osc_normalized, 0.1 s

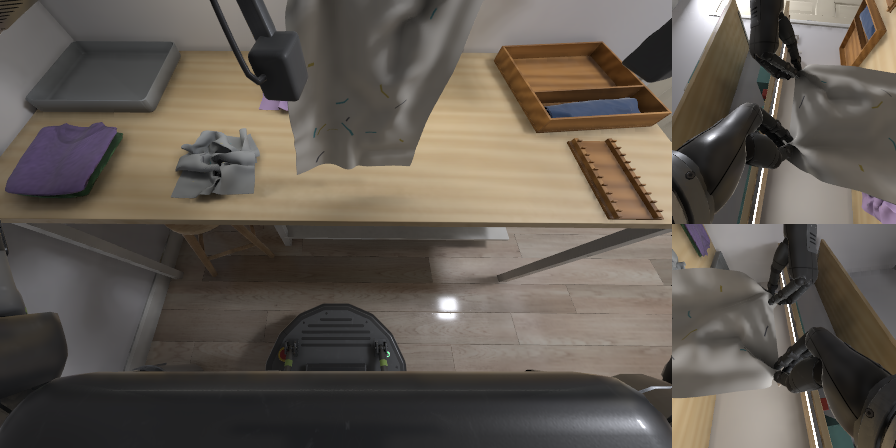R 497 -143 392, 82 7 -57, 21 89 41, 0, tips 15 36 125, 22 50 126, 3 50 127, -13 47 121, -28 49 109. L 485 17 392, 82 6 -57, -35 84 -41, 0, tips 15 -40 124, 22 -55 127, 4 -51 125, -13 -47 122, -28 -49 109. Base. Head 0 55. Camera 147 2 474, 42 0 -91, 0 -100 0

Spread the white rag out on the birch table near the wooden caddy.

[0.000, -0.006, -0.001, 0.000, 0.000, 0.000, 1.00, 0.000, 0.000, 0.000, 0.000, 0.000, 0.000, 0.000, 0.000, 0.000, 0.000, 0.000, 0.000, 0.000, 0.000, 0.000, 0.000, -0.006, 0.000, 0.000, 0.000, 0.000, 1.00, 0.000, 0.000, 0.000, 0.000, 0.000, 0.000, 0.000, 0.000, 0.000, 0.000, 0.000, 0.000, 0.000, 0.000, 0.000, 0.016, -0.086, 0.001, 0.000, 0.000]
